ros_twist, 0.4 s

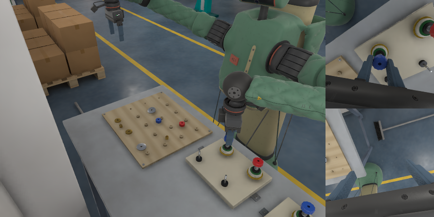R 645 -367 1091, 0 0 -100, 0 -100 0, 110. L 547 341 911, 0 0 -100, 67 75 0, 30. Camera 1048 765 1497, -40 -70 -59, -86 52 -3

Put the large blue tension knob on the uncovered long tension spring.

right_twist: {linear: {x: 0.000, y: 0.000, z: 0.000}, angular: {x: 0.00, y: 0.00, z: 0.00}}
right_gripper: {position: 0.110}
left_twist: {linear: {x: 0.000, y: 0.000, z: 0.000}, angular: {x: 0.00, y: 0.00, z: 0.01}}
left_gripper: {position: 0.045}
